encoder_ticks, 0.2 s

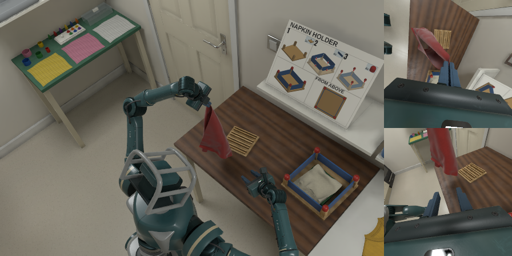R joints 90 72 -79 123 -50 45 -39, 404 -118 998, 19 86 -47, 98 -20 1, 40. L joints 142 31 -94 80 -70 104 -34, 460 162 1222, 44 2 -90, 89 9 44, 2. Torso joints 265. Base. Camera -168 -658 2369, 33 53 -78, 73 -67 -14
3074,2863,1149,3445,1476,2559,1605,40,3663,2400,975,2963,1247,3226,1657,2,265,0,0,2048

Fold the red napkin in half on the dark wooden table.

3072,2854,1145,3450,1462,2538,1622,40,3668,2389,965,2955,1243,3233,1715,5,265,0,0,2048
